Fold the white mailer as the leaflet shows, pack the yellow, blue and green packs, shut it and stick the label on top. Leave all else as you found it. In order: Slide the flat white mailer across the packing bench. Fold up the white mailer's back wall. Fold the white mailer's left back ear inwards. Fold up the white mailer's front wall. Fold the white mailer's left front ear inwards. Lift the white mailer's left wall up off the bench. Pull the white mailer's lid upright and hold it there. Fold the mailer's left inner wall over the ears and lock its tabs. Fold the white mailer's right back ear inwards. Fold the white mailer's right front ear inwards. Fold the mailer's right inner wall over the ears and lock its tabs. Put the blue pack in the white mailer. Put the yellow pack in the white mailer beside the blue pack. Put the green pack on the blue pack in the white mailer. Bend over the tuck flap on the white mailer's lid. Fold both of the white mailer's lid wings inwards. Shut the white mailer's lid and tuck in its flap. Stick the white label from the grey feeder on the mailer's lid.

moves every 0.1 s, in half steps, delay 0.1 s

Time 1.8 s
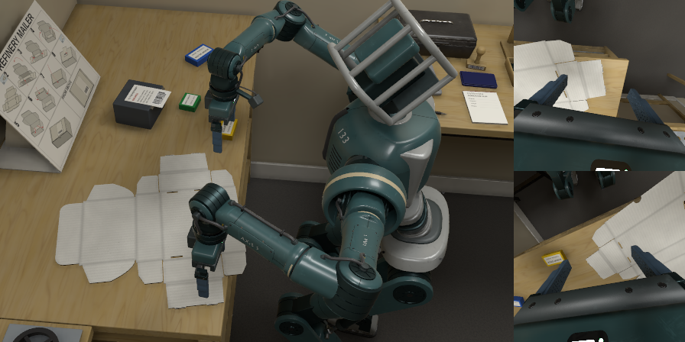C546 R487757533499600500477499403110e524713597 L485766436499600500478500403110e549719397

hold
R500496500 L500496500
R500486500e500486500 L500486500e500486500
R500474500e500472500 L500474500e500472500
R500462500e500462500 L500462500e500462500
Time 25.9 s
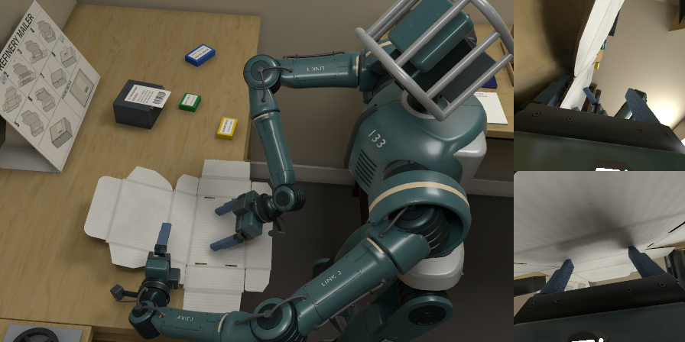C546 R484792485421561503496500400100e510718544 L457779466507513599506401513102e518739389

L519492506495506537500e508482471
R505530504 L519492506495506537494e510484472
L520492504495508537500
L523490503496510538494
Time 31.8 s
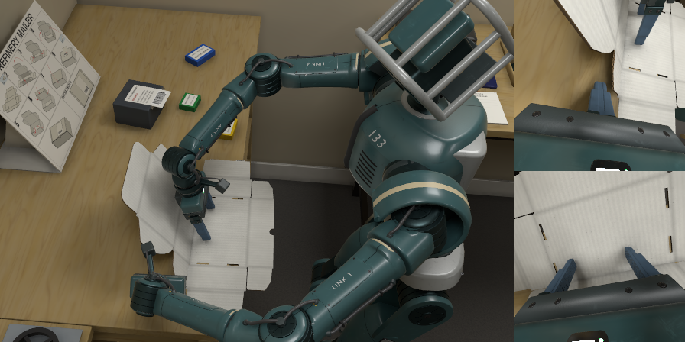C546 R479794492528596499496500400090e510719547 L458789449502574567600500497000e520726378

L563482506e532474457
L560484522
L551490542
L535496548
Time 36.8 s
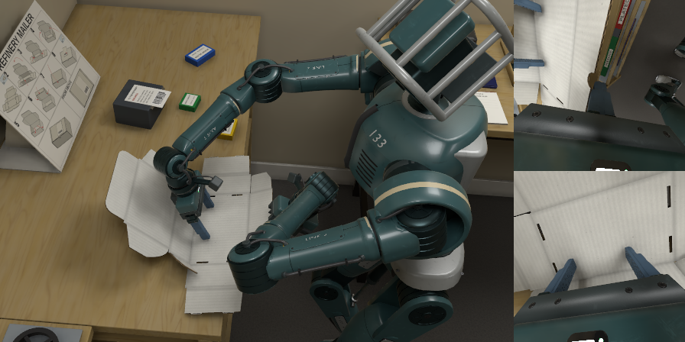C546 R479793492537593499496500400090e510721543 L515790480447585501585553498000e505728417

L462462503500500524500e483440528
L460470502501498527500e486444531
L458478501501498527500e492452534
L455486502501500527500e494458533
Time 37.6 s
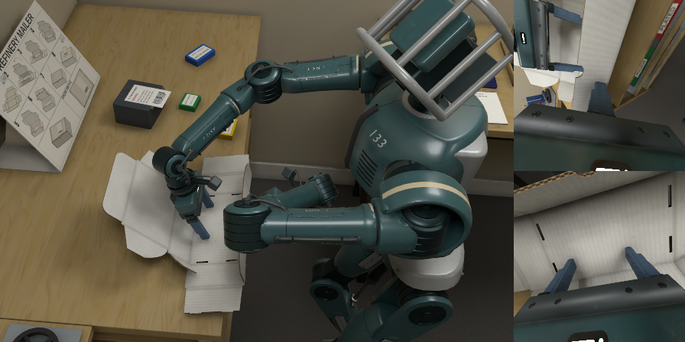C546 R479793492537593498496500400090e510721543 L500783481423564501564577499000e502714426

L451524502
L461532500
L471536500
L476542500
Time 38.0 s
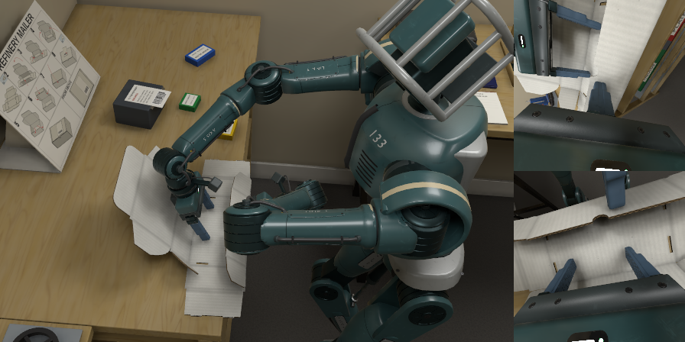C546 R479794492537593498496500400090e510722543 L494787481421561502561579499000e502715426

L478542499
hold
hold
hold
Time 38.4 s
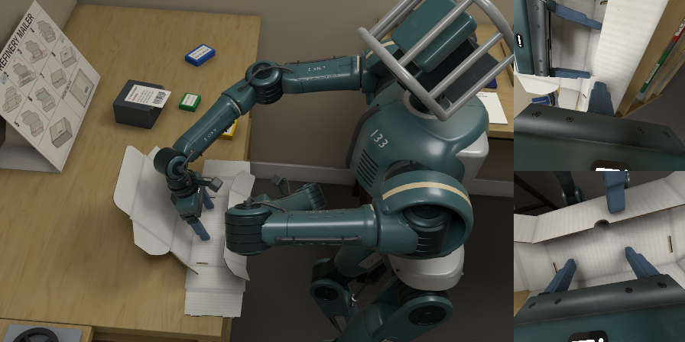C546 R479794492536593498496500400090e510722543 L494788481419559502559581499000e502716426

L483534499
hold
hold
hold
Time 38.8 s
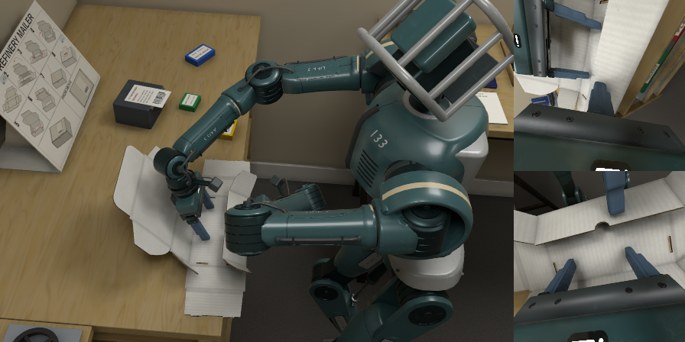C546 R479794492536593498496500400090e510722543 L493788481420559502559580499000e502717426

L491522500
L513492499
L540462498501500494500
L564464498499502482500
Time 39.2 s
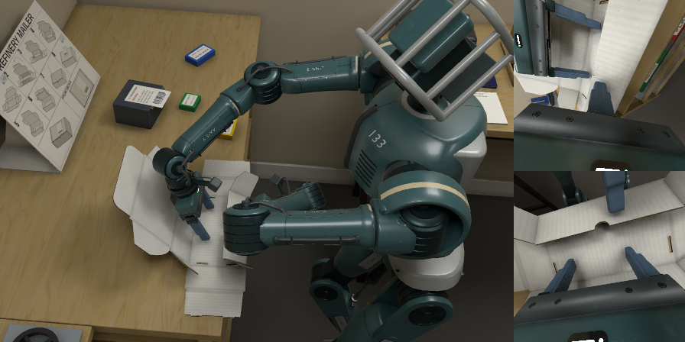C546 R479794492537593498496500400090e510722543 L495786481421561502561579499000e502716426

L567480497499504473500
L548498491498514475500
R502524501501498503500 L524506485497528481500
L508510482496534485500e500458450
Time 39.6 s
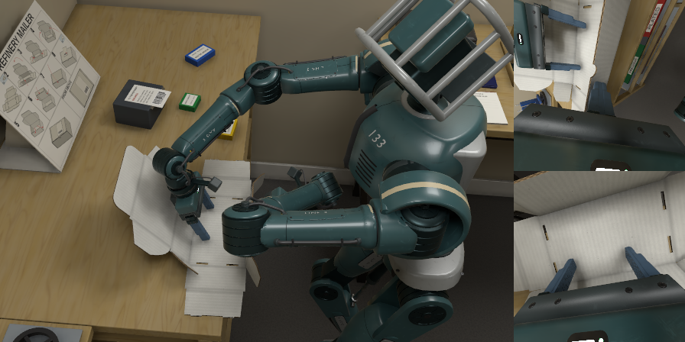C546 R479794492537593498496500400090e510722543 L507783480431572506572569493000e502714424

R502524501500498504500 L504510480495536487500e505460445
L502508481496536489500e507462444
R502524501500498504500 L503508479496536489500
L503506479496536489500
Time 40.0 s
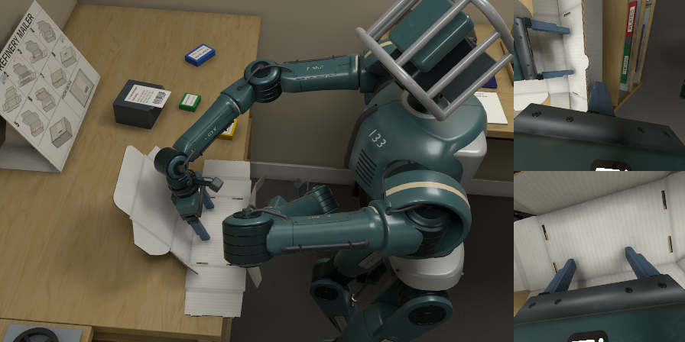C546 R479794492535594498496500400090e510721544 L508784475442579521572562469000e503703410

R502524501500498504500 L504508480497536488500e520476430
L503508479497536488500e526486422
R502524501500498504500 L503508477496536489500e528490421
L503506477498538490500e533486431
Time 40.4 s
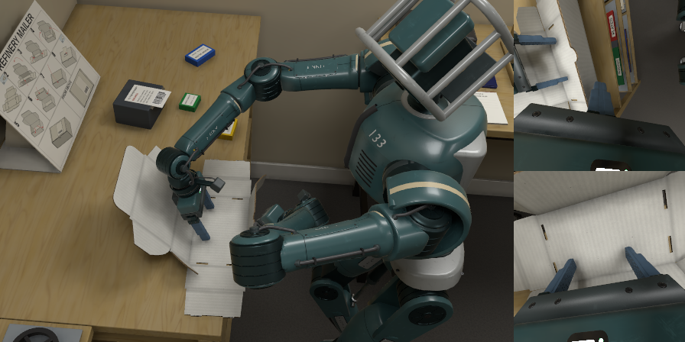C546 R479794492533594498496500400090e510721545 L510785470456584532566555448000e508700394

R504524502500498504500 L503508477496538489500e532486438
L503508477496536489500e530484452
R502524501501498503500 L505508478496536489500e526478461
R502524501501498503500 L505506478496536489500e523472473
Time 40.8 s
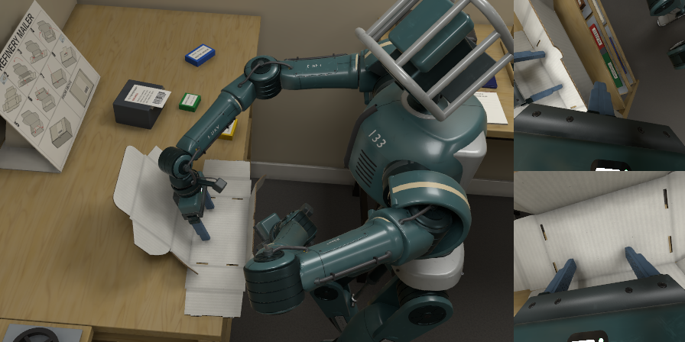C546 R479794492531595498496500400090e510720546 L511787466472587540553549431000e514696384

R502524501500500504500 L503506477496536489500e517464486
L504508476496536489500e512458499
R504524502501500503500 L504508476496536489500e507462503
R502524501501500503500 L504506476496536489500e510476493
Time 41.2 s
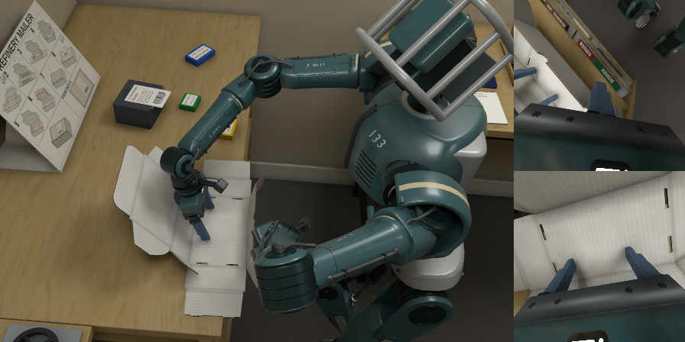C546 R479794492529596498496500400090e510720547 L513788461487590542539543419000e517690382

R502524501501500503500 L503504477496536489500e510490487
L502504486499524493500e507498490
Le502500501
hold
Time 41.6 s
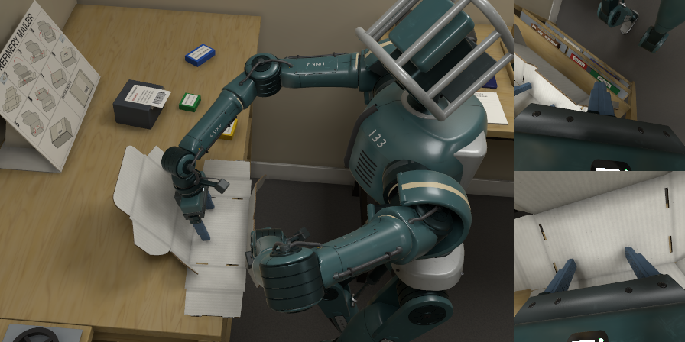C546 R479794492528596499496500400090e510719547 L513788457501591542524540412000e519687380

L498502499498500499500
hold
L497502497500500500500
L486508478506500501500e522522460
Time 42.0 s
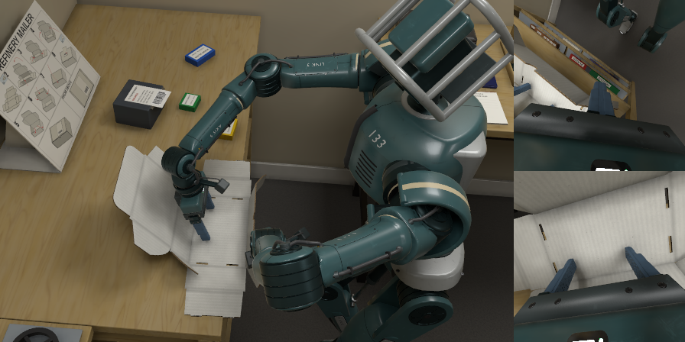C546 R479794492528596499496500400090e510720547 L513788457501591541524540411000e519687380

L472512459512502499500e545544428
L454508456513502499500e551556429
L441500470512502499500e544560445
L434494491507500499500e521550472
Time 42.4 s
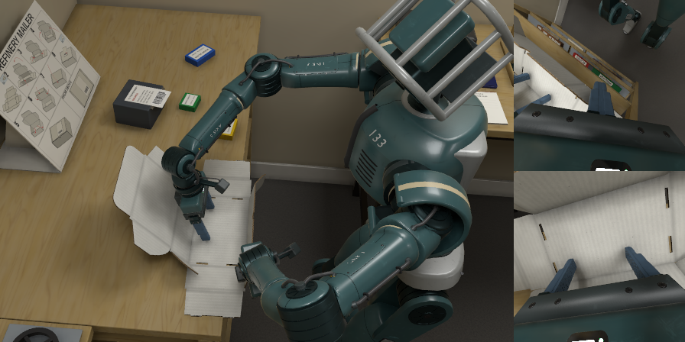C546 R479794492528596499496500400090e510719547 L507789450501588548523546414000e526695370

L436494511504500500500e497538497
L444492532e477530518
L457494549e463516534
L473496560497500501500e451494551
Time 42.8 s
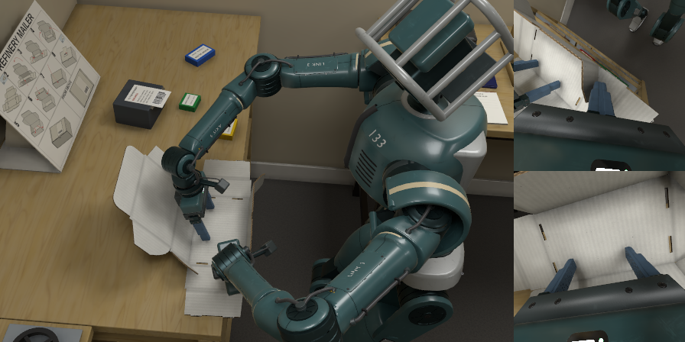C546 R479794492528596499496500400090e510719547 L494788455502587550523548416000e524704370

L493500565496500500500
L515504561491500500500
L530506550489500500500e470496539
L519478521e495492507
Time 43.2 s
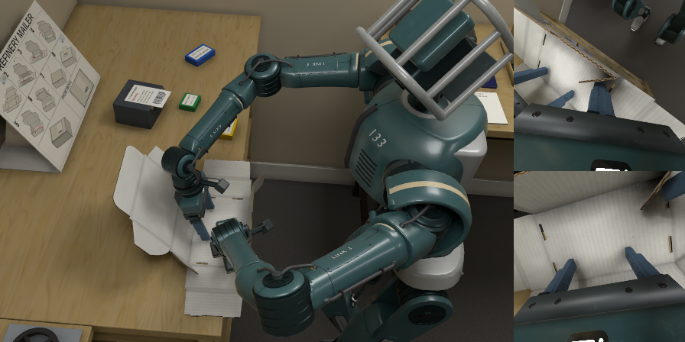C546 R479794492528596499496500400090e510719547 L497788468502589545523543413000e515702381

L504448491e519482476
L499432473e531470464
L510438476500500500500
L543460491
